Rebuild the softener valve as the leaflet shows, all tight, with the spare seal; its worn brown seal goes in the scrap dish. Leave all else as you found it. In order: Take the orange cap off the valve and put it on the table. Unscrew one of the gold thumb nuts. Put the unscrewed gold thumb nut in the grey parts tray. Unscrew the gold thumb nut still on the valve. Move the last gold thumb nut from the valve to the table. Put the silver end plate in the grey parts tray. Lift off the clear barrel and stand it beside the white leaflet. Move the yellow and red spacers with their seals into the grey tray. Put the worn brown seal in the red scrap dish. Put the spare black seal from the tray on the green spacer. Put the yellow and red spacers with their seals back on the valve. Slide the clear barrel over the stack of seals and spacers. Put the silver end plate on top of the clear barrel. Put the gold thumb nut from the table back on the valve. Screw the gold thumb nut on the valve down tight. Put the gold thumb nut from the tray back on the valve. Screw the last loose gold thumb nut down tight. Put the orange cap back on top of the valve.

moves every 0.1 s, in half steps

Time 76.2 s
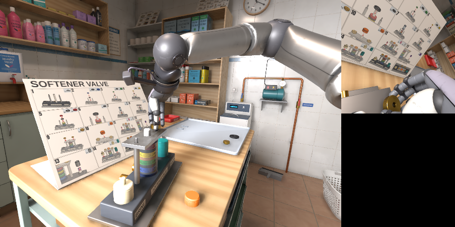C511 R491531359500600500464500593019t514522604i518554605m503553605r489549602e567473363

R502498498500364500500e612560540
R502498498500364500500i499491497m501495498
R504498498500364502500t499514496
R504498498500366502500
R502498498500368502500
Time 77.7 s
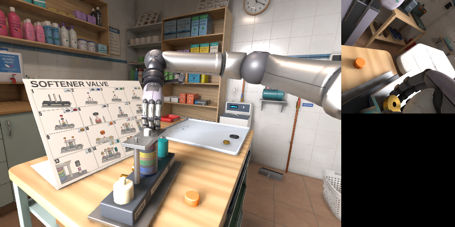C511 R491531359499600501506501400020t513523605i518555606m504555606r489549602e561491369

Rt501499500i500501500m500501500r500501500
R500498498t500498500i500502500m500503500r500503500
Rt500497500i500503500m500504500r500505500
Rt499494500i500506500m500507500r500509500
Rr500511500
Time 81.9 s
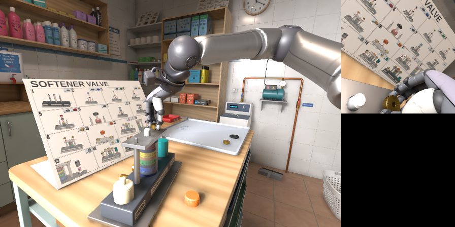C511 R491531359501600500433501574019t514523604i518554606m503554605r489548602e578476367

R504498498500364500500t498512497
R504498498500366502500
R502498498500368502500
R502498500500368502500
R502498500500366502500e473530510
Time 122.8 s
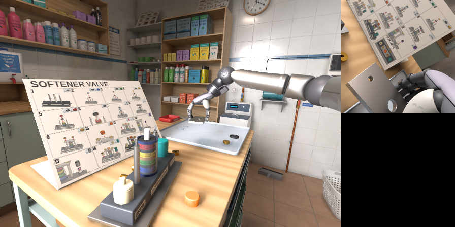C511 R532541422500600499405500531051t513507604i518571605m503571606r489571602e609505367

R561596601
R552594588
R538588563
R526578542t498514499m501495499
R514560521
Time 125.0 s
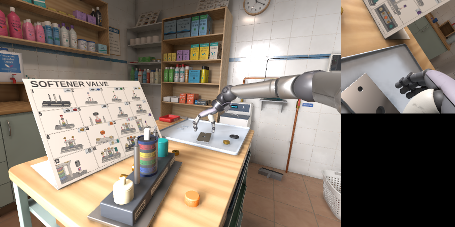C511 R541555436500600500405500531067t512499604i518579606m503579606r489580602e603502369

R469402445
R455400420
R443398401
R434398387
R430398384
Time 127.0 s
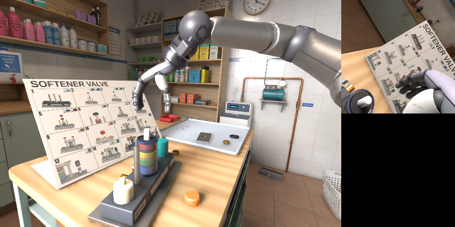C511 R489519349500600500405500531067t512499604i518579606m503579606r489580602e584475366

R481542468
R492528483
hold
hold
hold
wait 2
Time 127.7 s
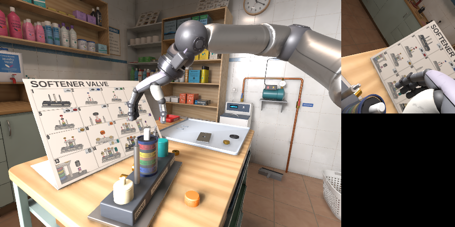C511 R487523346500600500405500531067t512499604i518579606m503579606r489580602e580475366

hold
hold
R498498500
hold
hold
R500500498
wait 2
R500510498
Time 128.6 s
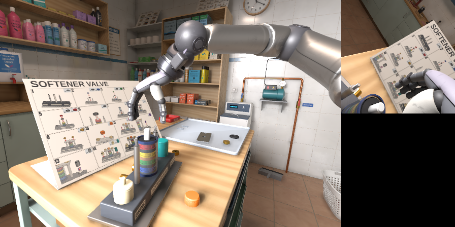C511 R487523347500600500405500531067t512499604i518579606m503579606r489580602e580475366

R500522496
R500544496
R500560496
R500566496
R502564496
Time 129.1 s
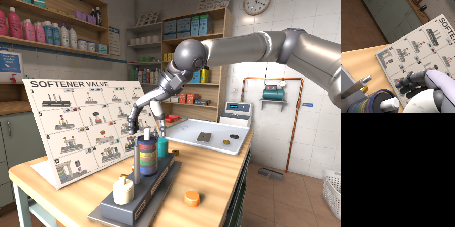C511 R487534346500600500405500531067t512499604i518579606m503579606r489580602e579477367

R502550496e493520509
R502538496
R500520498
hold
hold
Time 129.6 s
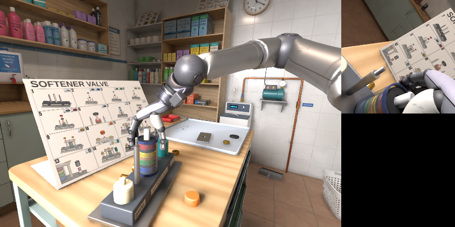C511 R487540346500600500405500531067t512499604i518579606m503579606r489580602e577479368

Rt500505500i500497500m500497500r500496500
Rt500506500i500496500m500496500
Rm500496500r500496500
Rt500505500i500496500m500495500r500495500
Rt500505500i500496500m500495500
Rt500505500m500495500r500495500
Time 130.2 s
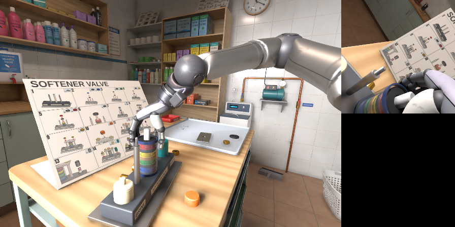C511 R487540346500600500405500531054t513507604i518573606m503573606r489573602e577479368

Rt500505500i500496500m500495500r500495500
Rt500499500i500496500m500495500r500495500
Rt500501500i500501500m500499499r500496500
Rt500507500i500498500m500499499
Rt501515499i500496500m500498499
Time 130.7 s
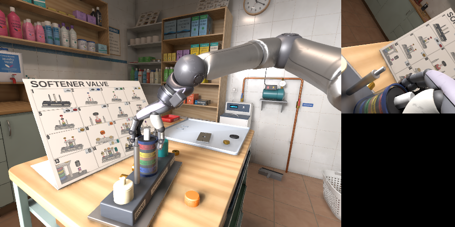C511 R487540346500600500405500531050t513508604i518571606m503570605r489567602e577479368

Rt501516498i500493499m501496499
Ri500492499
Ri500491499m501493499r500498500
Rm500493499
hold
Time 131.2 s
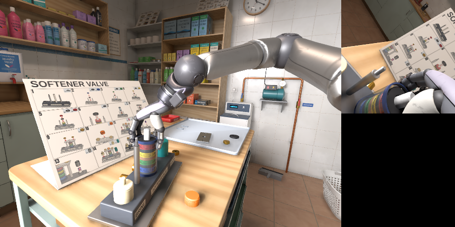C511 R487540346500600500405500531048t513510604i518571605m503570605r489565602e577479368

hold
R500486498
R500470498
R500444498
R500424498
R500408498
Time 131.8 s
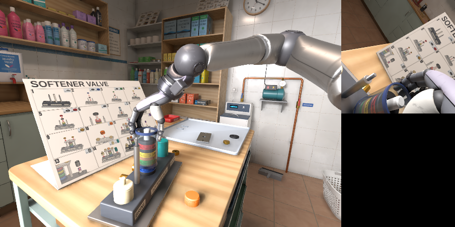C511 R487533346500600500405500531048t513510604i518571605m503570605r489565602e579477367

R500400496
R500398496e509476487
R498400496e505476488
R492406495e497476486
R483420493
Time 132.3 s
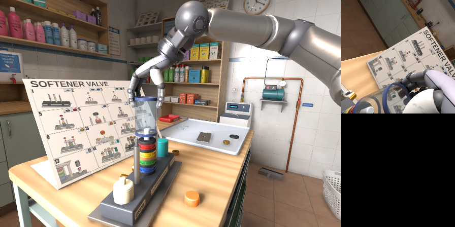C511 R487513346500600500405500531048t513510604i518571605m503570605r489565602e580472364

R463454485
R438492477
R409538470
R388568464
R378590459e375506469
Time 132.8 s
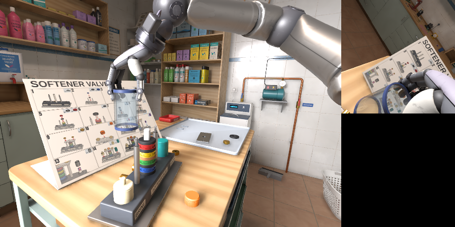C511 R476510343501600500405501531048t513510604i518571605m503570605r489565602e567467359

R378598459e373520467
R392600461500502502500e385532468
R413600470e403536470
R442600477e428538480
R467600487e449538490
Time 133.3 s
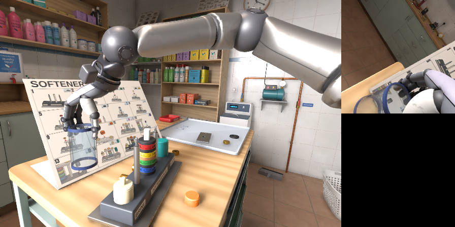C511 R452532335501600500405501531048t513510604i518571605m503570605r489565602e544472353

R485594493e466534497
R496582496e476530500
R500562498e484524501
R502544498t500511499i499494500m500496500
R502524498t500504500i500498500m500499500
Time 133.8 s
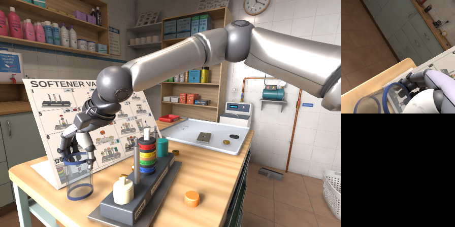C511 R450549335500600500405500531048t513510604i518571605m503570605r489565602e539478353

Rt500499500i500501500m500501500r500501500
Rt500498500i500502500m500502500r500503500
Rt500497500i500503500m500503500r500504500
Rt500496500i500504500m500504500r500505500
Rt500492500i500506500m500506500r500512500
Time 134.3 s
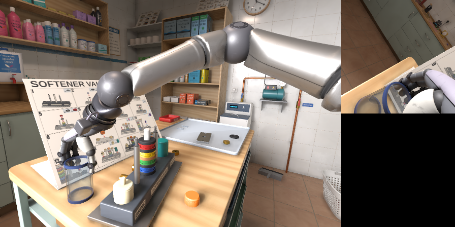C511 R450550335500600500405500531055t513507604i518574605m503574605r489568602e539479353

Ri500504500
Rt500496500
hold
hold
hold
R500484498
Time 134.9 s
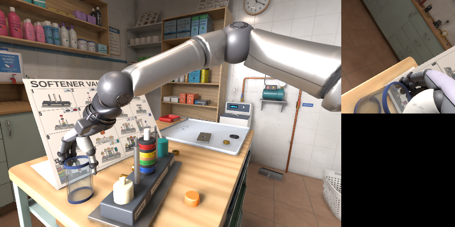C511 R450550335500600500405500531065t513501604i518578605m503578605r489579602e539479353

R502466498t500504500i499495500m500496500r500496500
R506440499t500505500i499497500m500499500r500495500
R516420503t500510501i499495501m500498500
R537404511t500502500i500499500e554462515
R562398517t500506500i500496500m500497500e577462525
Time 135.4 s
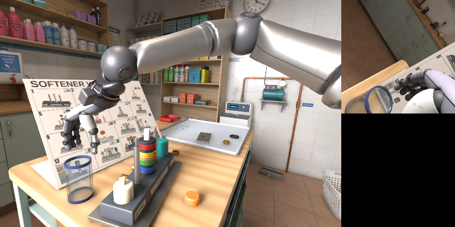C511 R454536336500600500405500532055t513507605i517574606m503576605r489574602e543473353

R591396526t500497500i500500499e603464535
R613398532e624472537
R626408537e636484538
R626426535e634502536
R609468531500498498500
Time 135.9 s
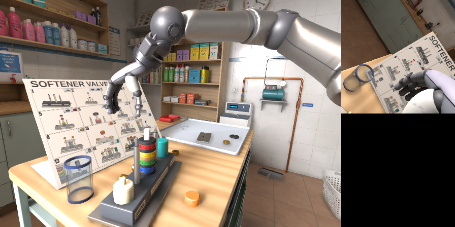C511 R477518343499600500405499531056t513505605i517574605m503574605r489574602e568468361

R588508524
R558534515
R533538509
R514528503
hold
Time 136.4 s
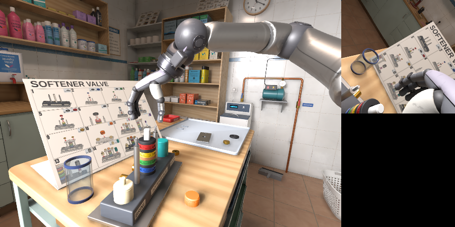C511 R487523346500600500405500531056t513505605i517574605m503574605r489574602e580473365

hold
hold
hold
R500514496
R498530496
R498554496
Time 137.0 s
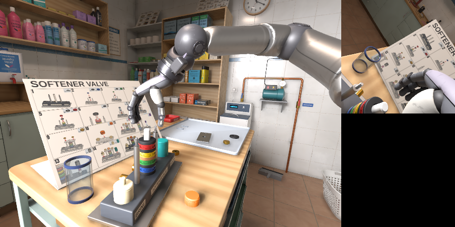C511 R487526346500600500405500531056t513505605i517574605m503574605r489574602e580474365

R498572498
R500582498
R500580498e485526513
R502566496
R500548498
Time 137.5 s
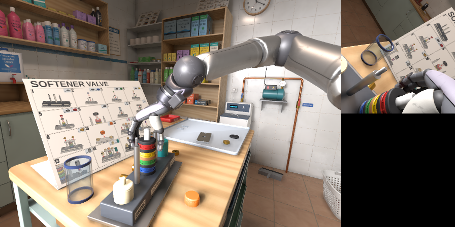C511 R487542346500600500405500531056t513505605i517574605m503574605r489574602e577478367

R500526498
R500512498
hold
Rt500502500i500494501m500496500r500496500
Rt500503500m500495500
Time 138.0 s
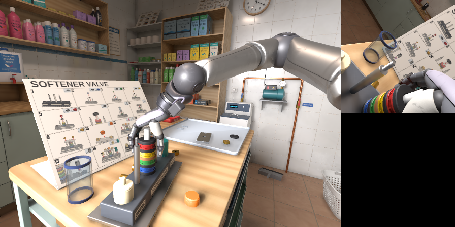C511 R487544346500600500405500531053t513506605i517571605m503572605r489572602e576479368

Ri500494501m500495500r500495500
Rt500503500i500496500m500495500r500495500
Rt500503500i500495500m500495500r500495500
Rt500503500i500494500m500495500r500495500
Rt500504500i500494500m500495500r500495500
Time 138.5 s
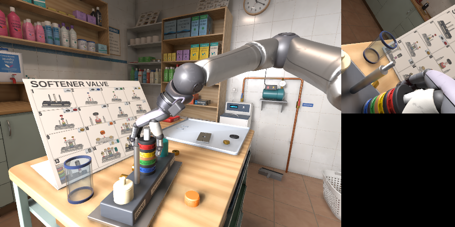C511 R487544346500600500405500531041t513510605i517563606m503564605r489565602e576479368

Rt500504500i500493500m500495500r500495500
Rt500504500i500499500m500495500r500494500
Rt500505500m500494500r500494500
Rt500504499i500495499m500499499r500493500
Rt500508499i500491498m500498499
